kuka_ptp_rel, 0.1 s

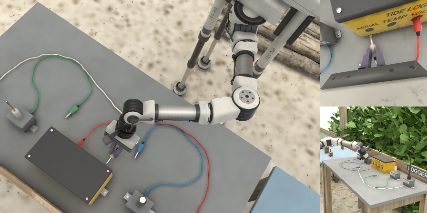R joints -35 101 94 88 103 72 120, 905 -75 59, 47 4 -88, 7 -100 0, 14. Torso joints 563. Base. Camera 1099 118 1236, -35 -14 -93, -61 78 11

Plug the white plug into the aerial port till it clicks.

PTP_REL {A1 0.39, A2 -0.08, A3 0.04, A4 -0.78, A5 -0.07, A6 -0.07, A7 0.40}
GRIP(0.0)
